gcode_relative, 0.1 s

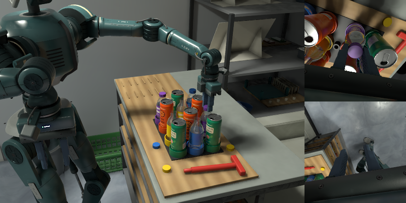R 359 -429 333, 1 0 -100, -85 -53 -1, 36. L 607 223 171, 0 0 -100, 62 -79 0, 30. Base. Camera 744 -871 763, -29 84 -46, 95 32 -2

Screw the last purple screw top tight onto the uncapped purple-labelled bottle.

T2 G91 G1 X0.4 Y-0.5 Z0.9 A0.2 B-0.1 C-11.2 S20.2
